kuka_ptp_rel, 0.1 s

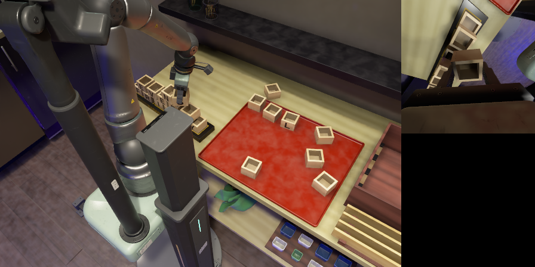R joints 37 11 -45 132 25 48 47, 146 -317 976, 17 12 -98, -55 84 1, 56. Torso joints 526. Base. Camera -509 296 1795, 44 -47 -76, -78 -62 -7

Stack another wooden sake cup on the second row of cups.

PTP_REL {A1 -2.14, A2 0.37, A3 0.60, A4 -1.64, A5 0.89, A6 0.19, A7 5.73}
GRIP(46.4)
